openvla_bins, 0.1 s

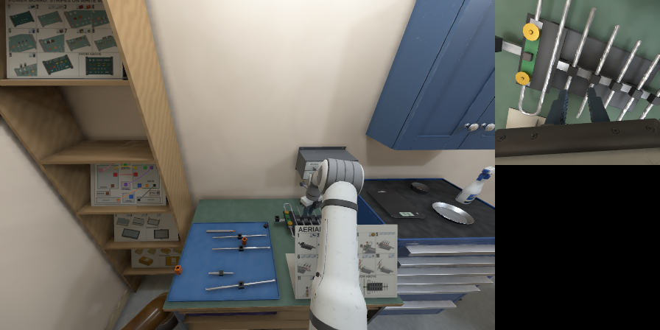R 334 269 917, -1 86 52, 90 -22 38, 28. Base. Camera 1619, 0 -86 -51

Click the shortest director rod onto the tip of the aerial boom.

106 130 126 128 118 122 65 128 128 128
